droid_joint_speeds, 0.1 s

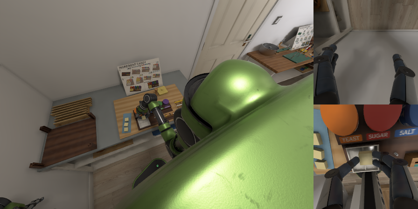R joints 18 -2 109 40 -98 106, 460 -266 81, 1 0 -100, -43 -90 -1, 29, tips 0 -23 145, 12 23 146, -12 23 147. L joints 35 10 95 -39 -111 -75, 407 530 84, 11 8 -99, -86 50 -6, 126, tips 0 75 145, 12 -74 147, -12 -74 147. Torso joints 676. Base. Head -45 55. Camera 84 -50 871, 40 -40 -82, -70 -71 0

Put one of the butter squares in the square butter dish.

[0.02, -0.01, -0.01, 0.00, 0.00, -0.03, 0.89, 0.000, 0.000, 0.000, 0.000, 0.000, 0.000, 0.000, 0.000, 0.000, 0.00, 0.00, 0.00, 0.00, 0.00, 0.00, 0.00, 0.000, 0.000, 0.000, 0.000, 0.000, 0.000, 0.000, 0.000, 0.000, 0.000, 0.000, 0.000, 0.00, 0.00, 0.00]
